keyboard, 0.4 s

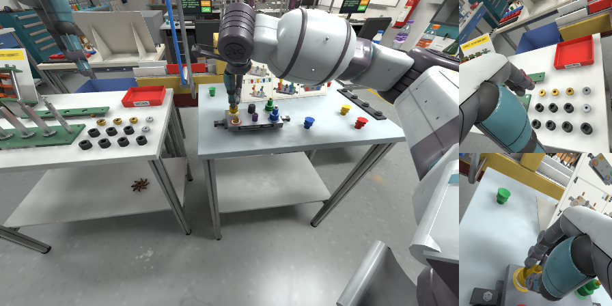R 15 299 567, -1 100 1, 18 -1 98, 8, tips 21 43 153, 34 70 155, 9 72 154. L -333 115 411, 0 100 0, 62 0 -78, 119, tips 22 14 152, 30 -130 154, 6 -130 154. Base. Camera 380, 0 71 71, 100 0 0

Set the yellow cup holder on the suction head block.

R> z4 thumb -3 -19 6 index 2 11 4 middle 1 9 2
